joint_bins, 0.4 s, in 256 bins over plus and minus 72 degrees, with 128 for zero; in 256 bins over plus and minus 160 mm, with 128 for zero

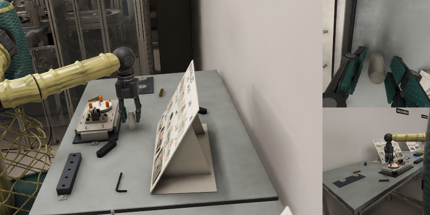R joints 113 101 69 111 -94 -93 -52, 493 -689 55, 0 -1 -100, 89 -46 0, 42. Torso joints 613. Base. Camera 149 -1936 672, 32 85 -42, 92 -39 -8

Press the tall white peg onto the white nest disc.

128 128 128 128 128 128 128 95 128 128 128 128
